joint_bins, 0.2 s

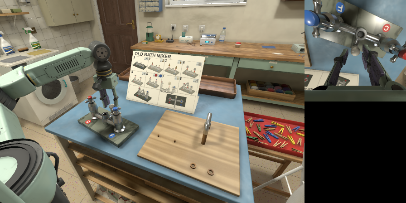R joints -74 100 77 104 77 100 139, 673 171 112, 0 0 -100, -15 99 0, 39. Torso joints 618. Base. Camera 216 -256 508, 76 35 -56, 40 -92 -4

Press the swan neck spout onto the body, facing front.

124 137 114 133 126 125 111 84 128 128 128 128
